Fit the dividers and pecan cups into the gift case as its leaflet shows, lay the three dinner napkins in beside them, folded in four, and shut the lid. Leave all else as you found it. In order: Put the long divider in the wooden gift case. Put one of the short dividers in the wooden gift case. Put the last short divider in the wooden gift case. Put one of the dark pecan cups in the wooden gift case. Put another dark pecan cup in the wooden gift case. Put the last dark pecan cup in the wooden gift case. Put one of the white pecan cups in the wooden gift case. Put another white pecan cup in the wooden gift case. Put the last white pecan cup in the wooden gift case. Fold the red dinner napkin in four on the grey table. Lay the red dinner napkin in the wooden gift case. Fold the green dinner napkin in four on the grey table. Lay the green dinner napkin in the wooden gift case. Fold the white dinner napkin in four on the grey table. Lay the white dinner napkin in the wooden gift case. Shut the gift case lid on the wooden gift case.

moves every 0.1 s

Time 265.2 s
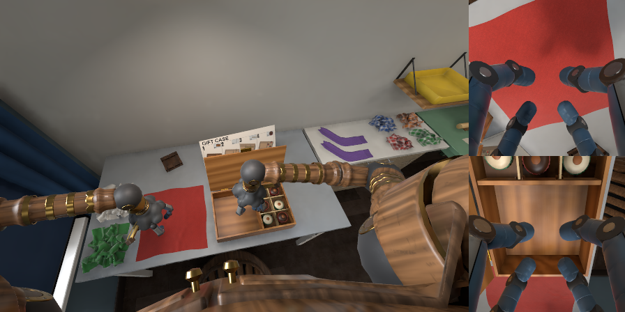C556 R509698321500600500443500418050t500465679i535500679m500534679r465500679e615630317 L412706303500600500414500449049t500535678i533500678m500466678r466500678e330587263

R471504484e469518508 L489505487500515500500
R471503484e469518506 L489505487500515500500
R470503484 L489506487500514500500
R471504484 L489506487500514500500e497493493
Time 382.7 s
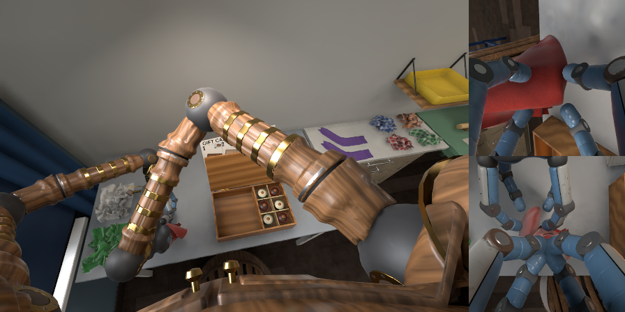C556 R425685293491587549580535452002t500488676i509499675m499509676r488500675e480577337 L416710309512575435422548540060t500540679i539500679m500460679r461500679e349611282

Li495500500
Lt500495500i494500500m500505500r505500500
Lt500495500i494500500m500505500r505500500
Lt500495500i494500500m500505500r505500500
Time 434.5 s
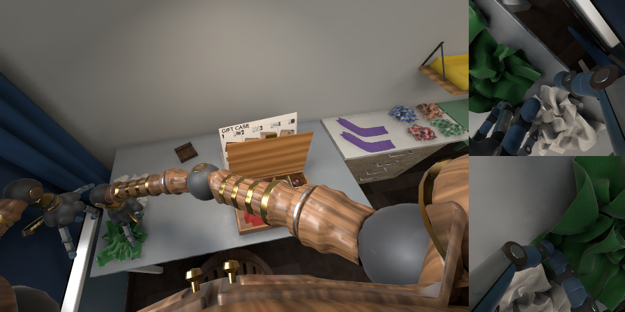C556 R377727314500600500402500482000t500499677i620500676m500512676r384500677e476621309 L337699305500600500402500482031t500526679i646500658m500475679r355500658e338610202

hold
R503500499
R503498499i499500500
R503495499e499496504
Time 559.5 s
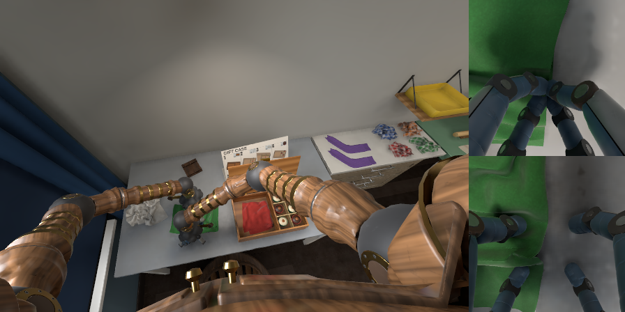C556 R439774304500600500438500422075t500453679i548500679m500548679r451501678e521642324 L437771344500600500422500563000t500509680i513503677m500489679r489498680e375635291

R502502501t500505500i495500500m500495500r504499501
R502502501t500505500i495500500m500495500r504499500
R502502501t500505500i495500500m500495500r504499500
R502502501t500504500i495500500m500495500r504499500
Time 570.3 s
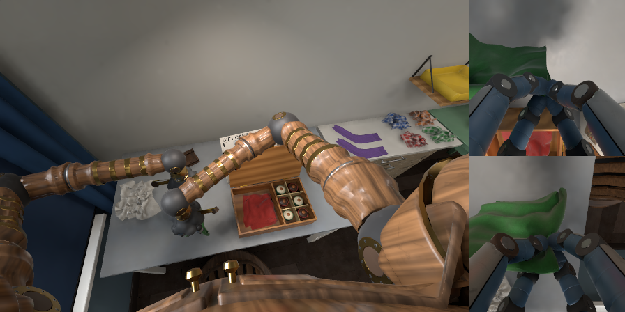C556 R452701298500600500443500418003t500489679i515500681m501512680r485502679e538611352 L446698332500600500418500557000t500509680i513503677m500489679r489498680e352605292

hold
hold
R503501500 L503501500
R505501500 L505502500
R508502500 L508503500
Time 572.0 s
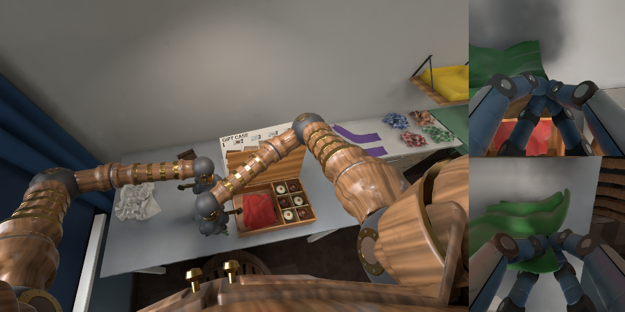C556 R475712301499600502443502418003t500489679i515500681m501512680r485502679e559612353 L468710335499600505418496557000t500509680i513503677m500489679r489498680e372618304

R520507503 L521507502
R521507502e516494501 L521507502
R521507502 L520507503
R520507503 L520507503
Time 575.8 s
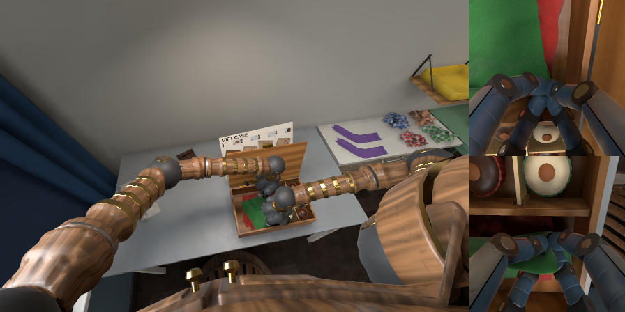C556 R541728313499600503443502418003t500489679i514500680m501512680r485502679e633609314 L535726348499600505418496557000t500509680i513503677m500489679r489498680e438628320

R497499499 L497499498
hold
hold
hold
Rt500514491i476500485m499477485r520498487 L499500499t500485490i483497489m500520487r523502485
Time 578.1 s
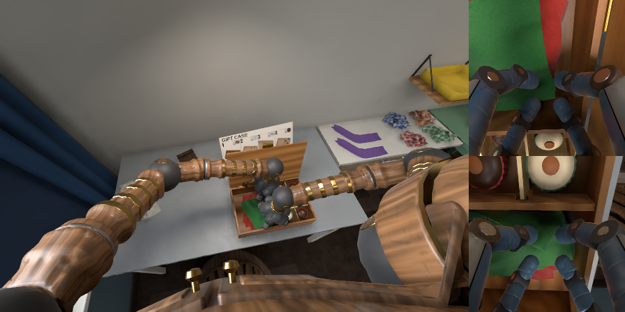C556 R540728314499600504443502418039t500471679i529500679m500529679r471500679e632610314 L534729347499600504418497557032t500526679i526500679m500474679r474500679e437630319

R499496499 L498487498r500501500
R500494499 L496482498e494492506
R500493500 L493477498r501499500e491491508
R500492500 L489475497e486492506
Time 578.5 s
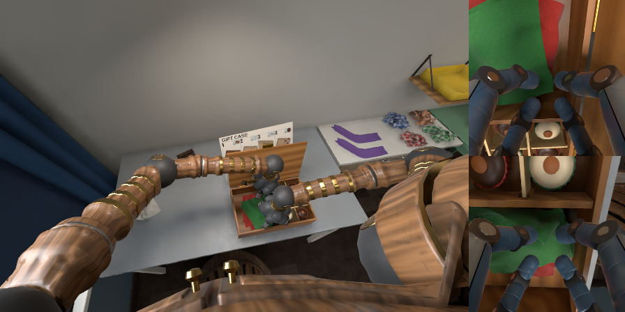C556 R540726314499600504443503418039t500471679i529500679m500529679r471500679e632609315 L533721347499600505418496557032t500526679i526500679m500474679r474501679e434627321

R499490500 L481476495499500500500e479494504
R499489499 L474478495e473494502
R499489499 L469480494498500500500e470496500
R500489500 L467482493497500500500e469496499
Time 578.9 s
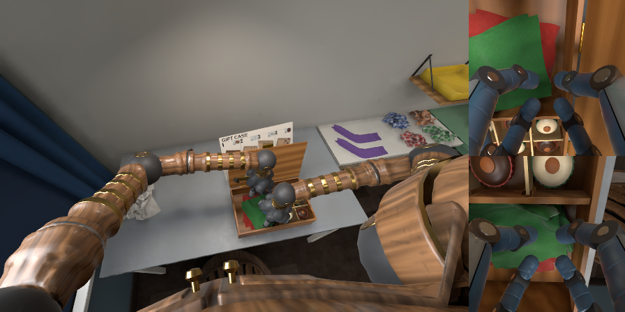C556 R540721315499600503443502418039t500471679i529500679m500529679r471500679e633606315 L522712345500600504418497557032t500526679i526500679m500474679r475500679e421625322

R501489500 L466484492497500500500
R501489501499500500500 L466485493
R501489501 L465488495498500501500
R501489502499500499500 L464492495
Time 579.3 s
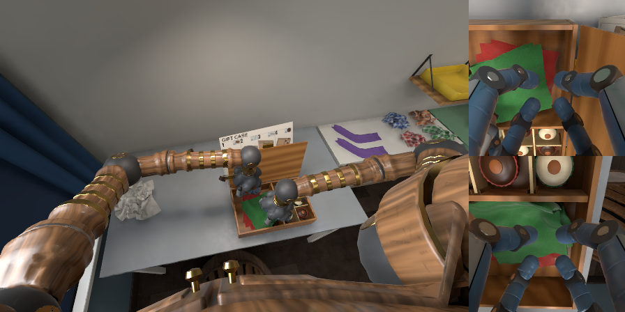C556 R541716315499600502443501418038t500471679i529500679m500529679r471500679e635602316 L508705342500600501418499557032t500526679i526500679m500474679r475500679e406623320

R501490502 L463495496
R501490502499500500500 L462497497499500500500e467494491
R501490502499500500500 L462498496
R501490503499500500500 L462498496
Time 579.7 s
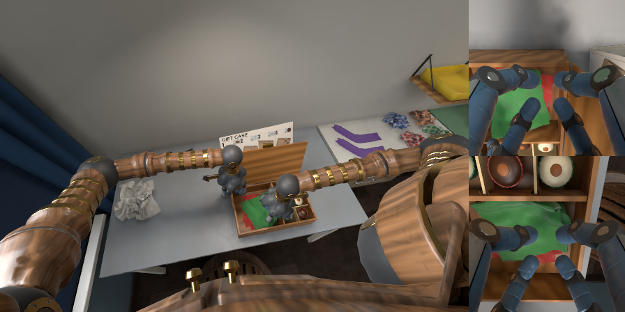C556 R542712317500600501443501418038t500471679i529500679m500529679r471500679e636598318 L491704341500600500418500557032t500526679i526500679m500474679r475500679e391622315

R502490503 L462498497
R502490503 L462498497
R501490503 L462497497
R501490504500500499500 L462498496
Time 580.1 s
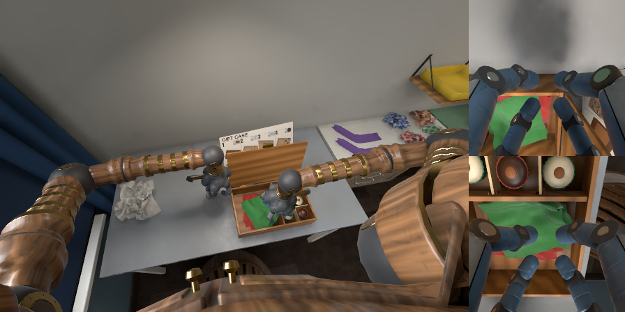C556 R543708319499600500443500418038t500471679i529500679m500529679r471500679e637594319 L475703340500600500418500557032t500526679i526500679m500474679r475500679e376619307

R501490505e502493502 L462498497
R501491504 L463498497
R501492504 L465498496
R501492504 L468498496
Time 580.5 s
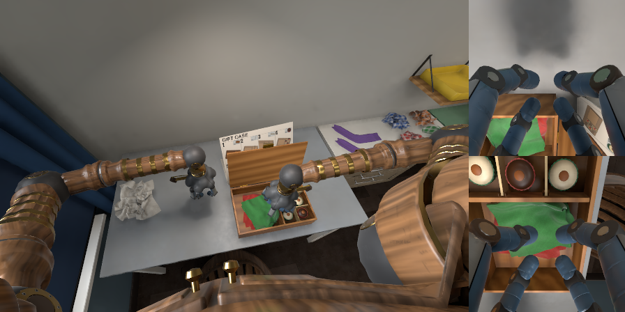C556 R543704321500600500443500418038t500471679i529500679m500529679r471500679e638591319 L461702339500600500418500557032t500526679i526500679m500474679r475500679e363616299

R501493503 L474498498e483489490
R500495502 L480498498
R500497501 L486499498
R500498500 L492500498
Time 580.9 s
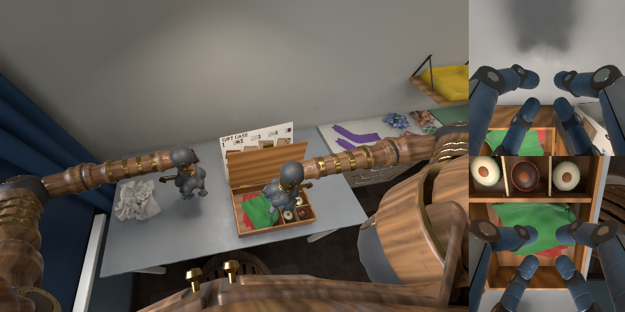C556 R544702323500600500443500418038t500471679i529500679m500529679r471500679e639589320 L449702339500600500418500557032t500526679i526500679m500474679r475500679e357612294

R500498500
L499499499
hold
hold
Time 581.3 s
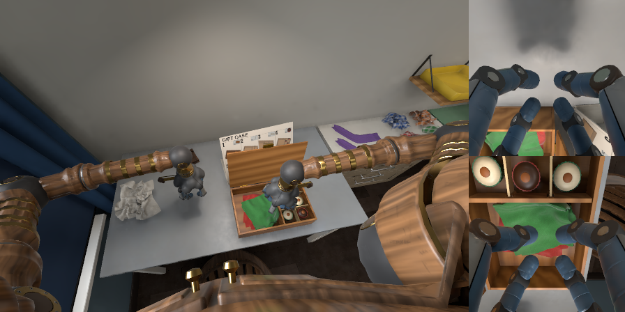C556 R544702323500600500443500418038t500471679i529500679m500529679r471500679e638588320 L449702339500600500418500557032t500526679i526500679m500474679r475500679e356612294

R499501498
R497502498
R494503498
R492505498
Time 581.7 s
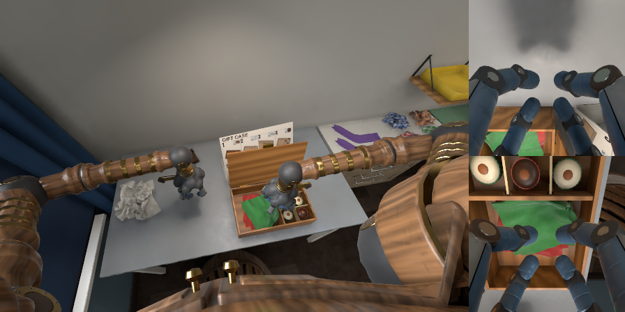C556 R542703323500600500443500418038t500471679i529500679m500529679r471500679e637590320 L449702339500600500418500557032t500526679i526500679m500474679r475500679e356612294

R490508499
R488509499
R484511498
R482513497
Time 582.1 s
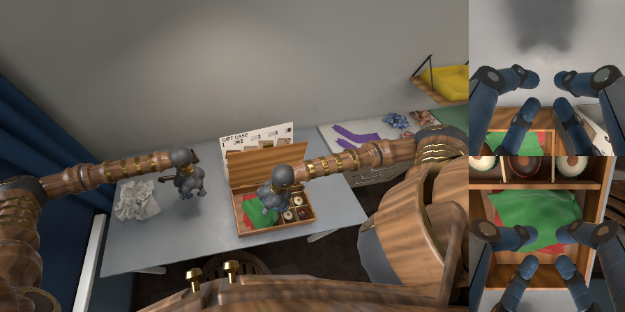C556 R536708323500600500443500418038t500471679i529500679m500529679r471500679e633596323 L449702339500600500418500557032t500526679i526500679m500474679r475500679e356612294

R482516498500500500500
R482517498
R484519498
R488521498
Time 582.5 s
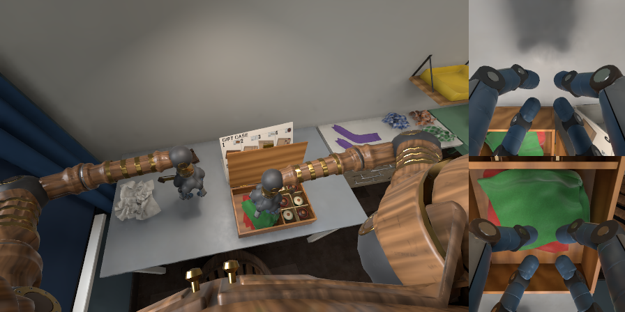C556 R529716322500600500443500418038t500471679i529500679m500529679r471500679e626605326 L449702339500600500418500557032t500526679i526500679m500474679r475500679e357612294

R492523498
R494524499
R496525499
R497525498
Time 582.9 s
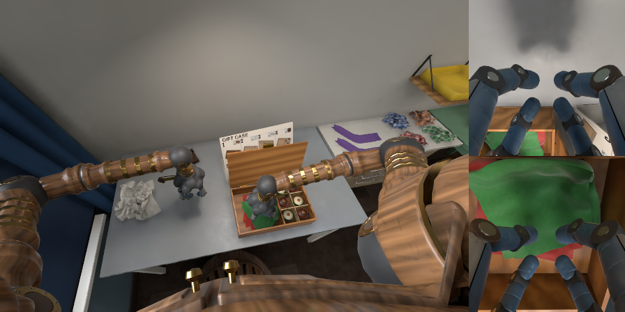C556 R527728322500600499443500418038t500471679i529500679m500529679r471500679e621612326 L449702339500600500418500557032t500526679i526500679m500474679r475500679e356612294

R498524499e494515495
R498522499
R500519499
R500516499
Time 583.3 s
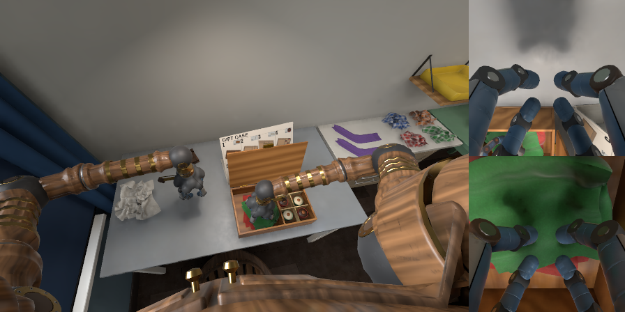C556 R527738322500600500443500418038t500471679i529500679m500529679r471500679e618618324 L449702339500600500418500557032t500526679i526500679m500474679r475500679e357612294

R500512499
R500510499
R500506499
R500503499
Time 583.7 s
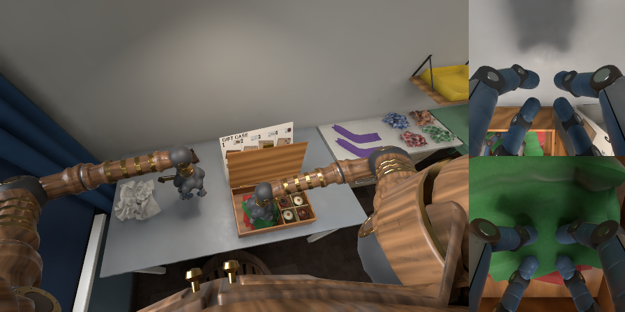C556 R527741322500600500443500418038t500471679i529500679m500529679r471500679e617620324 L449702339500600500418500557032t500526679i526500679m500474679r475500679e357612294

R500501499
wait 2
R499501499
hold
R498501499500501500500
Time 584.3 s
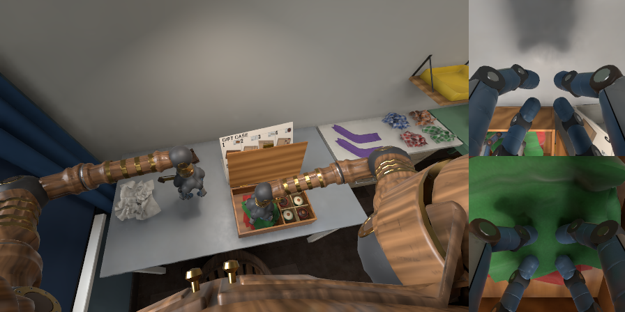C556 R526742322500600500443500418038t500471679i528500679m500529679r472500679e617620324 L449702339500600500418500557032t500526679i526500679m500474679r475500679e357612294

R496501499500502500500i501501500
R495501498500503500500
R494501498500503500500
R494501498500503500500r498500501
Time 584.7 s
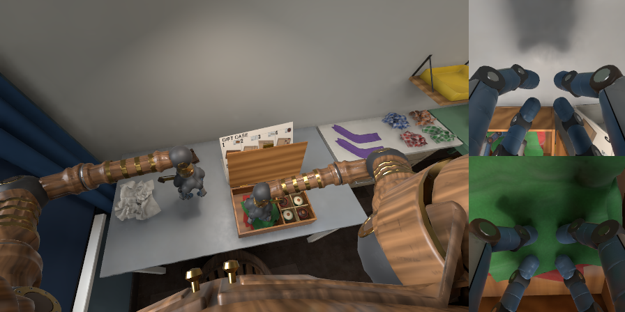C556 R524742322500600500440500420037t500471679i529500679m501528678r472500678e616622323 L449702339500600500418500557032t500526679i526500679m500474679r475500679e356612294

R493501498500504500500m499501501
R493501498500504500500t500500501
R494501498500503500500r498501501
R494501499500503501500m499502501
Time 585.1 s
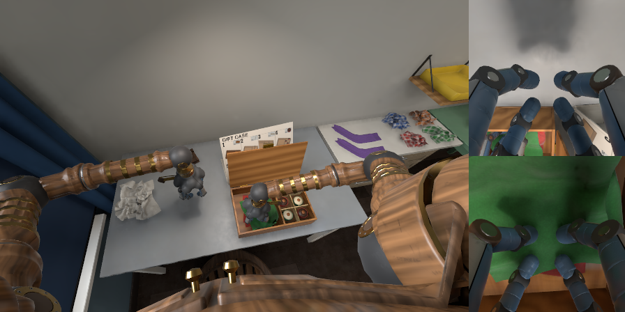C556 R522742322501600500436500423036t500471679i529500679m501527679r472499678e614624322 L449702339500600500418500557032t500526679i526500679m500474679r475500679e356612294

R495501499500503501500r497501501
R496501498i500501500
R497501498500501500500m499502501
Rt500499500m499503501
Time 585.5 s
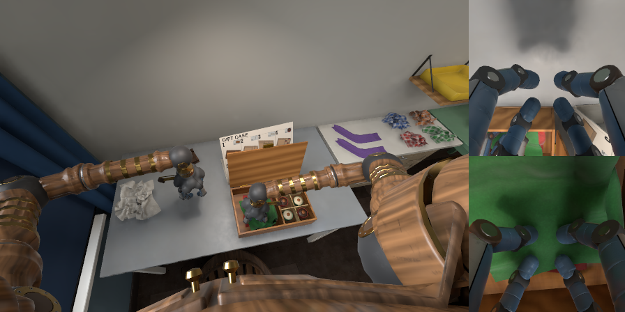C556 R521742322500600500434500425037t500472679i529500679m500528679r471500679e614625322 L449702339500600500418500557032t500526679i526500679m500474679r475500679e357612294

hold
Rr498501502
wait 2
R499499499i500500501 L499499499
R499497499r497501501 L497499499
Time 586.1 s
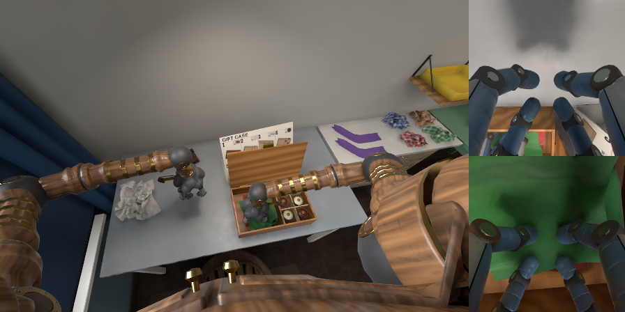C556 R521741322500600500434500425039t500471679i529500679m500530679r471500680e614625322 L448702339500600500418500557032t500526679i526500679m500474679r475500679e356612294

R499491499t500500499 L494500500
R500484499m500499500r498501500 L491500501
R500478499i500500499r501500499e506492502 L486499501
R500472499e506491502 L482499502
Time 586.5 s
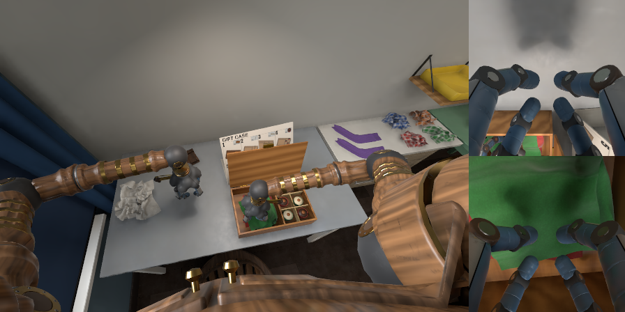C556 R520734321500600500434500425039t500471678i529500679m499529679r470501679e616623322 L443702339500600500418500557032t500526679i526500679m500474679r475500679e354611292

R498468499500499500500m501499499 L480499503
R494466499500498500500 L478499503
R489465499500497500500t500500501 L477500503
R484466499500495499500 L477500504
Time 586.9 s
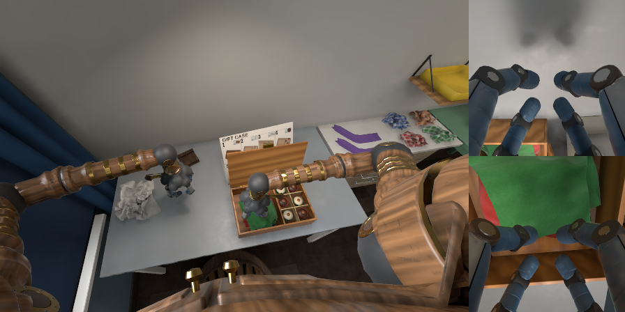C556 R517718322500600500436500423038t500471679i529500679m500528679r470501679e617617326 L434702342500600500418500557032t500526679i526500679m500474679r475500679e349608287

R480468500500493499500 L477499504
R478471500500493500500 L477499504
R474478500500497500500 L478500504
R469487501500503500500 L478501504
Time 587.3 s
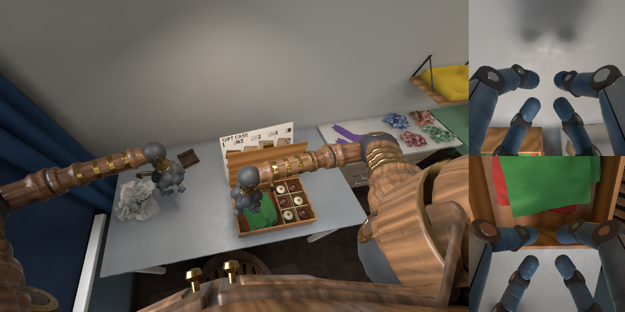C556 R506707322500600500441500419038t500471679i529500679m500528679r470501679e609615334 L424702344500600500418500557032t500526679i526500679m500474679r475500679e345605282

R465493501500507500500 L478502506
R463496502500509500500 L479503508
R462497502500508500500 L480503509
R463498502500508500500 L480503509
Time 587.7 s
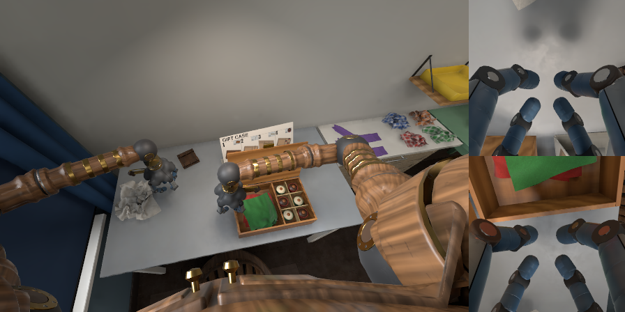C556 R490705323501600499431500427038t500471679i529500679m500529679r470501679e594623337 L414704348500600500418500557032t500526679i526500679m500474679r475500679e342603279

R463498502501508501500 L480503509
R463498502501508501500 L481503509
R466498502500508500500 L482503508
R468498502500507501500 L483503508
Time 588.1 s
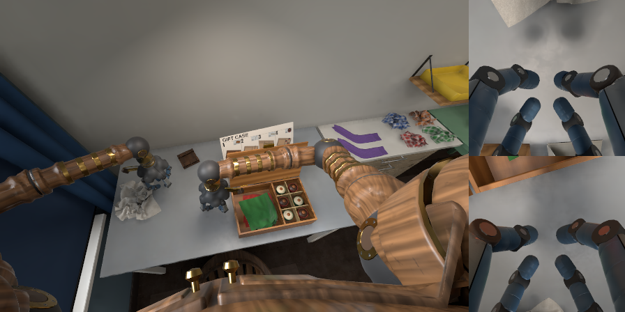C556 R474705325501600499423500436038t500471679i529500679m500529679r470501679e578629339 L406706352500600500418500557032t500526679i526500679m500474679r475500679e341602277

R473498502501506501500 L486502507
R479498501501505501500 L489502505
R486498500501503501500 L493501503
R492499500501502501500 L496500502
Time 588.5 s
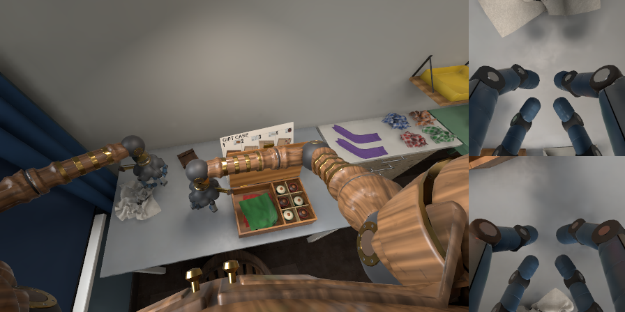C556 R465704326500600500419500441038t500471679i529500679m500529679r470501679e569632339 L401707354500600500418500557032t500526679i526500679m500474679r475500679e341601277

R496499500 L498499501
R499499499
hold
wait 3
L502499499
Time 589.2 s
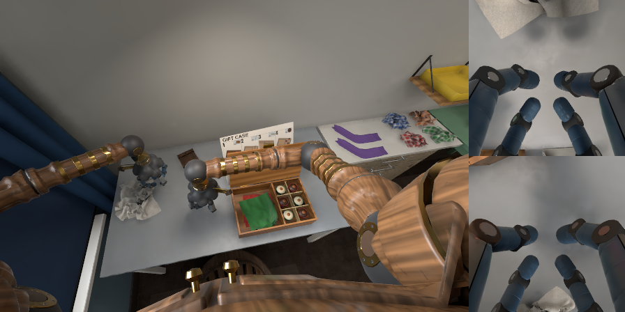C556 R464704326500600500419500442038t500471679i529500679m500529679r470501679e567632339 L400707355500600500418500557032t500526679i526500679m500474679r475500679e340601276

R503500500 L503499499
L503499499
R502499499
hold
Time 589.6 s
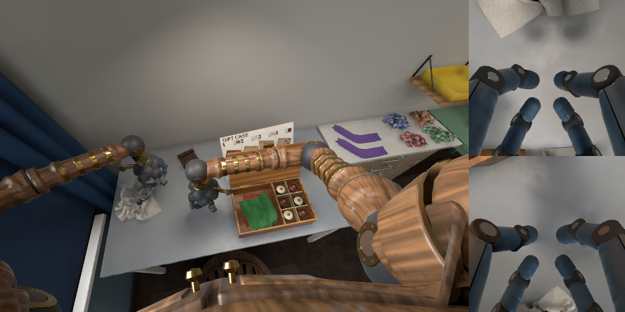C556 R464704326500600500419500442038t500471679i529500679m500529679r470501679e568632339 L401707355500600500418500557032t500526679i526500679m500474679r475500679e341601277

hold
R501500499
R501504499e499506500 L501504499e501503504
R501512499e499514500 L502512499e501511504
R502520500e499520500 L502519499e502520503
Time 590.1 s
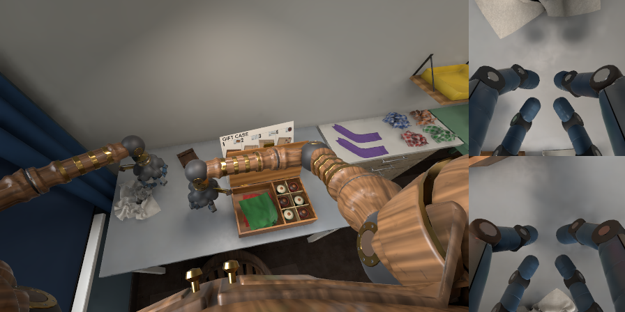C556 R464704326500600500419500442038t500471679i529500679m500529679r470501679e568632339 L401707355500600500418500557032t500526679i526500679m500474679r475500679e340600277

R501524500e499522499 L501523500e502524502
R501525499e499522499 L501524500e503524502
R501521499e499520500 L501521499e502522502
R502518499e499519501 L501518499e501520502
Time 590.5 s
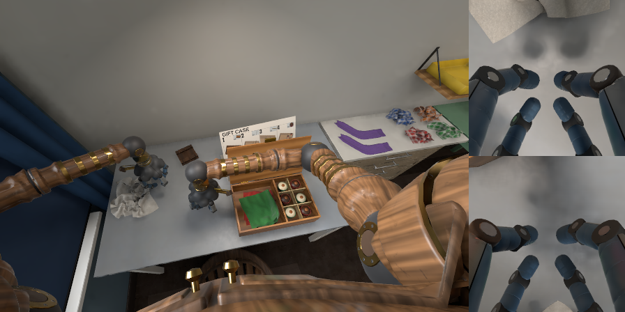C556 R464706326500600500419500442038t500471679i529500679m500529679r470501679e568633338 L401708355500600500418500557032t500526679i526500679m500474679r475500679e341601277

R502514499e499518502 L501514499e500518502
R501507499e499511502 Le500511502
hold
R501499499
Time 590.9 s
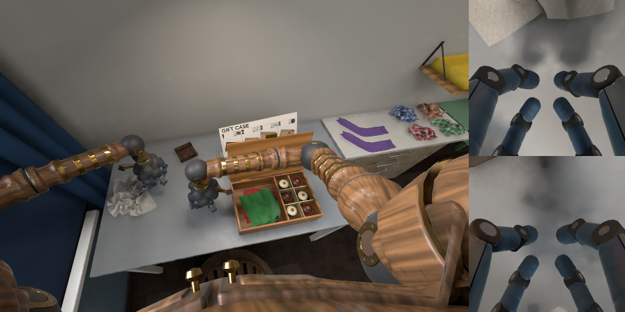C556 R464704326500600500419500442038t500471679i529500679m500529679r470501679e568632339 L401706355500600500418500557032t500526679i526500679m500474679r475500679e340600277

hold
hold
R499500499500501500500t500498500i502500501m500502501r499499500 L500500500t500502500i501500500m500498500r498500500
R496500499500502500500t500492500i508500501m500508501r493499500 L498500501t500507500i507500500m500493500r493500500
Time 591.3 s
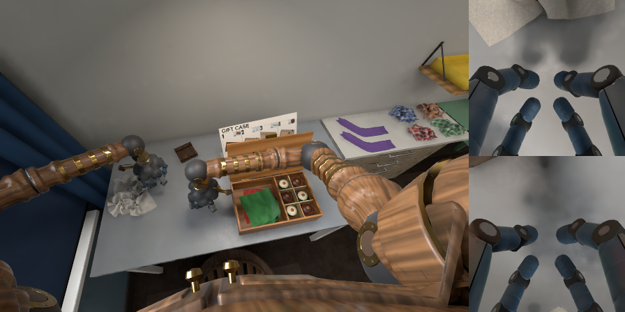C556 R464704326500600500418500442038t500471679i529500679m500529679r470501679e567632339 L401706355500600500418500557032t500526679i526500679m500474679r475500679e340600277

R491500499500504500500t500492500i508500500m500508500r492500500 L496499502500499500500t500511500i511500500m500489500r488500500
R487500498500506500500 L494499503
R482500497500508500500 L491499505500499500500m500494500r494500500
R476500497500510500500 L488499507500498500500
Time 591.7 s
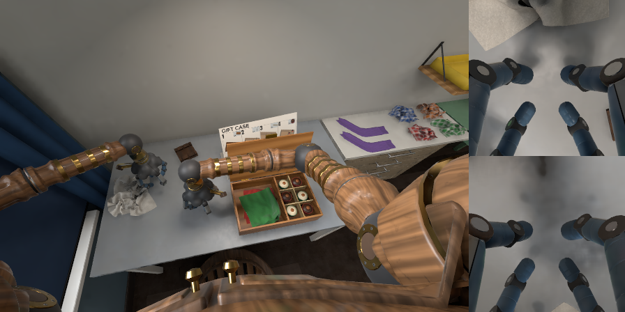C556 R458704326500600500413500450054t500463679i537500679m500536679r463500679e561634338 L397707357500600500417500556053t500537679i536500679m500464679r463500679e340600277

R473501497500511500500 L487499508500498500500
R471501497501512501500 L486499508500498501500
R471501496501512501500 L486499508500498501500
R471501496501512501500 L486499508500498500500
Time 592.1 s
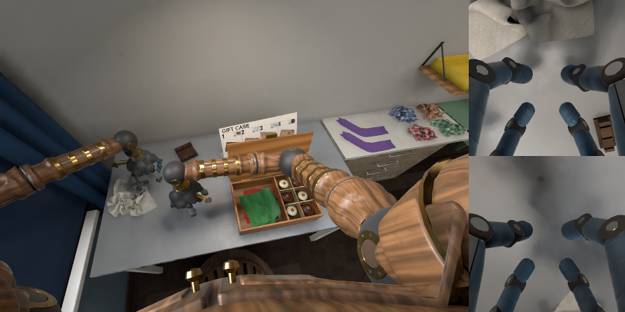C556 R445705324501600499406500467054t500463679i537500679m500537679r463500679e548638335 L391707361500600499415500553055t500537679i537500679m500463679r463500679e340599277

R470501497501513501500 L486499509
R470501497500513501500e469499496 L485499509501498500500
R471501497500512501500 L485499508
R471500497501512501500 L485500508500498501500
